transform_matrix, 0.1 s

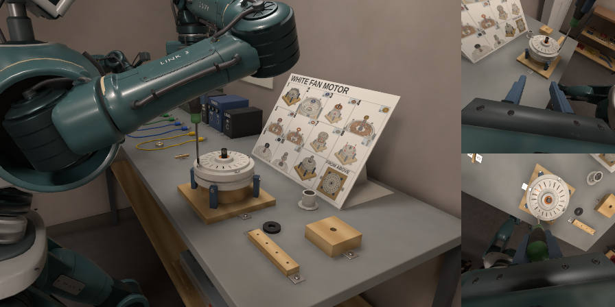R 342 -13 270, 1 0 -100, 66 -75 0, 29. L 325 230 193, 33 -77 -55, -92 -40 1, 48. Base. Camera 50 -731 436, 44 82 -36, 88 -47 0
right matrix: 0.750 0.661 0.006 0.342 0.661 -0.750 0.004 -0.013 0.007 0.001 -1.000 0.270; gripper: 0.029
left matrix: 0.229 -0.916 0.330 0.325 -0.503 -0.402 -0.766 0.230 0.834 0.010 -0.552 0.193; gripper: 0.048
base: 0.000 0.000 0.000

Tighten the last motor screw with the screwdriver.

right matrix: 0.801 0.599 0.006 0.343 0.599 -0.801 0.003 -0.013 0.006 0.001 -1.000 0.265; gripper: 0.001
left matrix: 0.229 -0.916 0.330 0.325 -0.503 -0.402 -0.766 0.230 0.834 0.009 -0.552 0.193
